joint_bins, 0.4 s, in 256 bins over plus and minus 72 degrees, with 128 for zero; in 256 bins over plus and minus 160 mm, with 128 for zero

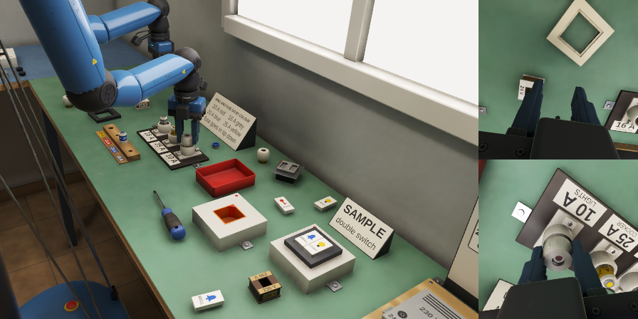R joints -27 11 81 0 -91 163, 458 -18 60, 1 1 -100, -71 71 0, 34. L joints 15 19 81 0 -100 -15, 534 337 122, 0 0 -100, -1 -100 0, 38. Torso joints 845. Base. Camera -29 -1013 635, 48 72 -50, 84 -54 4

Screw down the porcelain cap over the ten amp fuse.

128 128 128 128 128 128 134 128 128 128 128 128 128 102 128 128 128 128
